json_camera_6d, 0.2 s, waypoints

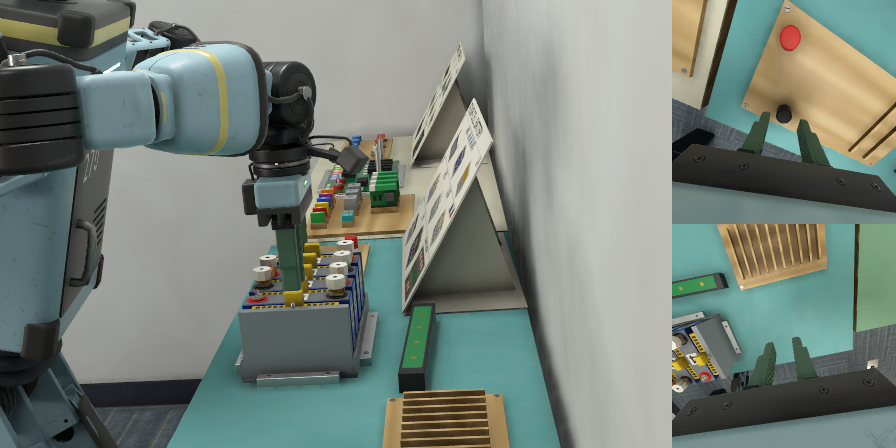R -49 59 1200, 9 97 24, -9 25 -96, 24. L -67 17 1950, 8 96 25, 17 24 -96, 39. Base. Camera 572, -9 -96 -26
{"right": {"position": [-0.049, 0.059, 1.200], "rotation": [0.992, -0.064, -0.109, -0.090, 0.251, -0.964], "gripper": 0.024}, "left": {"position": [-0.067, 0.017, 1.950], "rotation": [0.981, -0.125, 0.148, 0.174, 0.236, -0.956], "gripper": 0.039}, "base": [0.000, 0.000, 0.000]}

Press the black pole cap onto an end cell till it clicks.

{"right": {"position": [-0.049, 0.058, 1.200], "rotation": [0.992, -0.063, -0.111, -0.091, 0.262, -0.961], "gripper": 0.024}, "left": {"position": [-0.067, 0.020, 1.952], "rotation": [0.983, -0.124, 0.136, 0.163, 0.238, -0.958], "gripper": 0.039}, "base": [0.000, 0.000, 0.000]}
